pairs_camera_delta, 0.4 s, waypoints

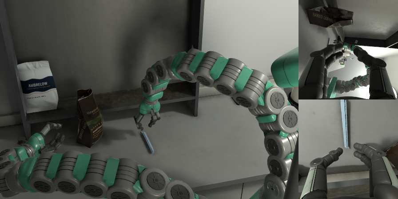R -16 112 1970, -15 72 67, -94 11 -32, 26, tips 0 -22 145, 12 21 147, -12 21 147. L -335 119 1654, 53 -39 75, 5 -87 -50, 25, tips 0 22 146, 12 -21 147, -12 -21 147. Camera 1312, -1 -82 -58

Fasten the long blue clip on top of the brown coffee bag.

R: position x=-4 y=+46 z=+47 rotation rx=-7.4 ry=+5.8 rz=-6.9 grip=+1 thumb thumb_x=+0 thumb_y=+0 thumb_z=+0 index index_x=+0 index_y=+0 index_z=+0 middle middle_x=+0 middle_y=+0 middle_z=+0 | L: position x=+0 y=+0 z=+0 grip=+1 thumb thumb_x=+0 thumb_y=+0 thumb_z=+0 index index_x=+0 index_y=+0 index_z=+0 middle middle_x=+0 middle_y=+0 middle_z=+0
